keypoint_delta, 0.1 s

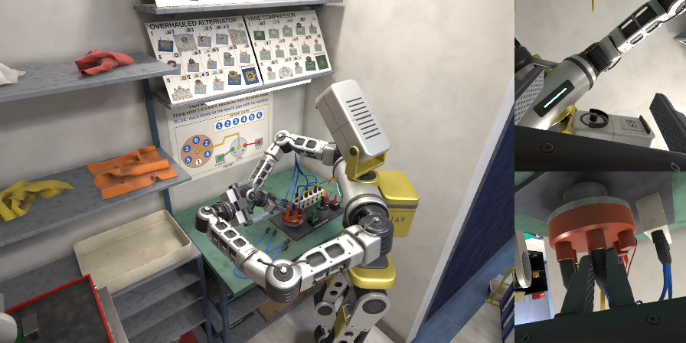R 117 930 1201, 77 58 26, -31 -1 95, 14. L -4 631 874, 72 13 68, -39 -74 55, 110. Base. Camera 1043, 0 52 86, 100 1 0

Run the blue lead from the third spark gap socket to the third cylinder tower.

R501500502502504482494504511 L499500500 B500500500
